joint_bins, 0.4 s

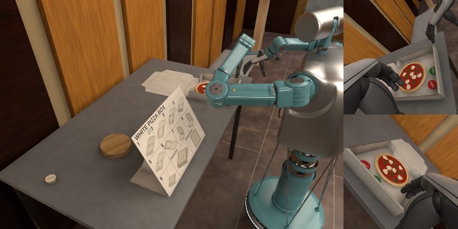R joints 65 66 -58 132 58 -69 39, 453 -219 133, 0 0 -100, 90 43 0, 96, tips 15 -12 123, 22 106 124, 4 106 126. L joints 88 36 -54 127 71 -94 45, 436 84 267, 1 0 -100, -80 60 -1, 61, tips 15 -9 124, 21 -85 125, 4 -85 125. Torso joints 259. Base. Camera -143 1194 885, 55 -59 -59, -74 -67 -2

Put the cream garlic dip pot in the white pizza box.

129 128 128 128 129 127 128 255 128 128 128 128 128 128 128 128 128 171 159 138 144 172 106 166 165 128 128 128 128 128 128 128 127 128 127 128 128 128
